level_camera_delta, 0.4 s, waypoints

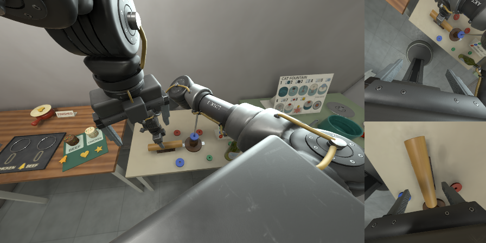R -132 707 413, 17 98 3, -14 0 99, 81. L -95 242 173, 0 100 0, 86 0 50, 110. Base. Camera 1493, 0 77 63, 100 0 0

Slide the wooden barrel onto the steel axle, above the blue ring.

R514572503 L500500500 B500500500
